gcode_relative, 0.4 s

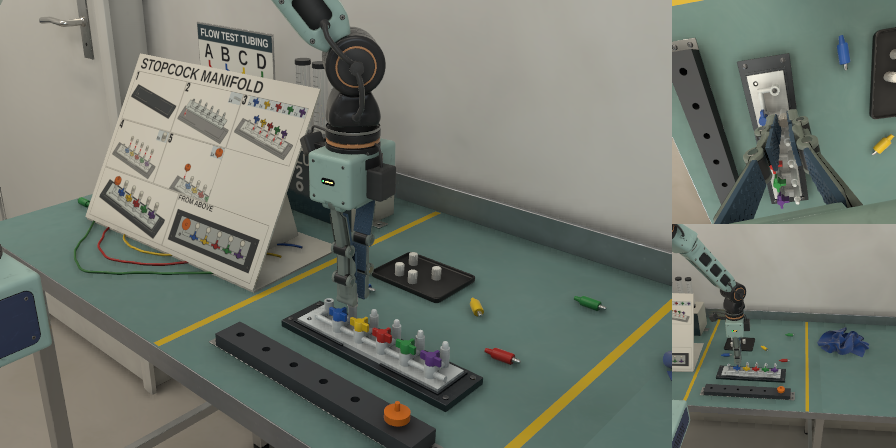R 454 -180 69, 0 0 -100, 100 9 0, 12. Base. Camera -179 -740 520, 67 62 -40, 68 -73 -1

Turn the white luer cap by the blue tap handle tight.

G91 G1 X0.8 Y-0.3 Z-0.6 A-0.1 B0.1 C-44.6 S0.0
